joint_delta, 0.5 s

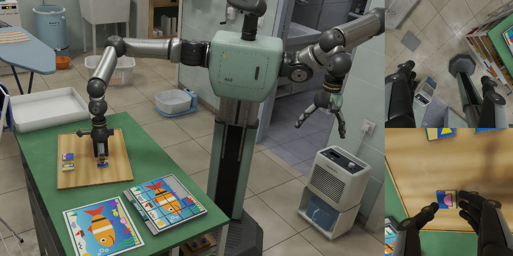R joints 97 88 -115 99 -66 -1 -107, 409 -543 48, 9 6 -99, -88 -46 -11, 39, tips 0 -29 145, 23 27 147, 0 27 147, -23 28 147. L joints -20 139 37 113 -75 44 -126, 454 304 382, 0 0 -100, 0 -100 0, 126, tips 0 76 145, 23 -74 147, 0 -74 147, -23 -74 147. Torso joints 819. Base. Camera 1637 46 1003, -85 -14 -51, -20 98 7

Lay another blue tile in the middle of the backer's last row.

R499501500504500497502501t500500500i500500500m500500500r500500500 L500500500501500500500500 B500500500
